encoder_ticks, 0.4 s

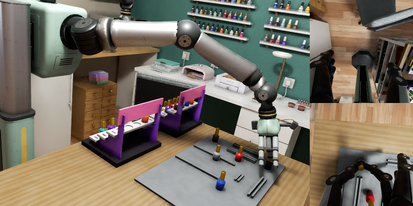R joints -58 119 -8 47 -32 33 -96, 414 -886 929, 6 -34 -94, -99 -17 0, 8, tips 0 -15 144, 23 89 139, 0 11 147, -23 89 139. L joints 135 7 -128 78 -71 49 -116, 585 79 1158, 0 0 -100, 0 -100 0, 126, tips 0 76 145, 23 -74 147, 0 -74 147, -23 -74 147. Torso joints 732. Base. Camera -591 -1035 1397, 77 54 -34, 61 -78 14
1392,3400,1958,2583,1688,2429,952,8,0,-15,144,23,89,139,0,11,147,-23,89,139,3581,2130,597,2934,1236,2609,725,126,0,76,145,23,-74,147,0,-74,147,-23,-74,147,732,0,0,2048

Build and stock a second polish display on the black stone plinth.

1544,3437,1899,2667,1576,2408,974,0,0,-3,139,23,86,141,0,-8,138,-23,83,144,3581,2132,597,2935,1236,2608,725,126,0,76,145,23,-74,147,0,-74,147,-23,-74,147,732,0,0,2048
